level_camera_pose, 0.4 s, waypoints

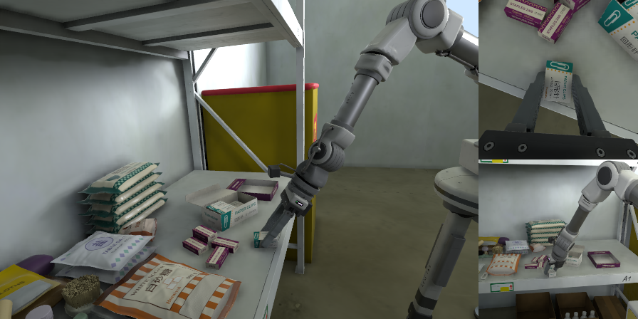R 43 351 576, -58 81 2, 2 0 100, 37. Camera 876, -2 26 97, 100 6 0
R511588394442581502502500600037

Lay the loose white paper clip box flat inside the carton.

R510582395442581510516500599031
